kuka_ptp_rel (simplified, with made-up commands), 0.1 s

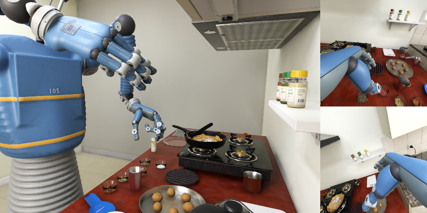R joints 134 42 41 104 100 10 -95, 774 -119 512, 9 77 -63, 99 -13 -2, 154, tips 26 -17 196, 37 167 199, 7 168 200, -22 168 194. L joints 119 -9 -15 140 -16 76 62, 555 266 188, 34 -49 -80, -87 -49 -7, 82, tips 27 -20 198, 42 -129 200, 11 -129 200, -19 -65 107. Torso joints 304. Camera 1216 -583 486, -56 82 -13, 83 56 2

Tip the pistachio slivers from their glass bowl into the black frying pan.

L: PTP_REL {A1 -1.96, A2 0.14, A3 0.45, A4 -2.09, A5 -0.54, A6 -0.70, A7 0.04}
L: GRIP(82.6)
